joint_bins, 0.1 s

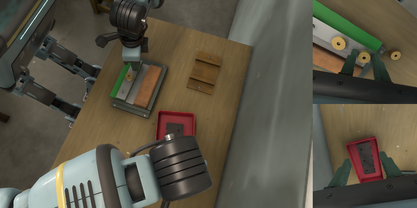R joints 142 34 -102 72 -75 93 -67, 622 -252 160, 0 0 -100, -97 -24 -1, 63. L joints 131 23 -97 117 95 -83 -69, 406 49 51, -1 -1 -100, -31 95 0, 33. Torso joints 311. Base. Camera 597 -279 663, -12 32 -94, 94 33 0

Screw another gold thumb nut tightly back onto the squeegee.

128 128 128 128 128 128 128 145 128 127 128 128 127 127 172 77 128 128 128 128
